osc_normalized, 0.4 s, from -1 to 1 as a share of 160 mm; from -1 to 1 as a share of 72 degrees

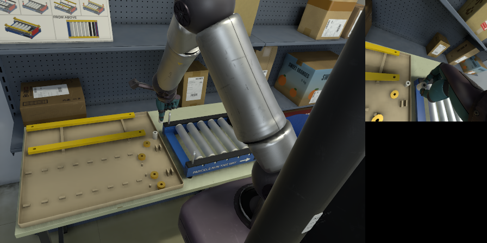R 572 50 143, 2 -2 -100, 87 -50 2, 5, tips 15 33 124, 15 62 125, 6 44 65, -10 41 58, -22 41 53. Base. Camera -157 358 710, 71 -38 -59, -39 -91 13

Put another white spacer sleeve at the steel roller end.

[0.150, -0.181, 0.049, 0.000, 0.000, 0.000, 1.00, 0.000, 0.000, 0.000, 0.000, 0.000, 0.000, 0.001, 0.007, -0.014, 0.000, 0.000, 0.000, -0.001, 0.001, -0.008, 0.000, 0.000, 0.000]
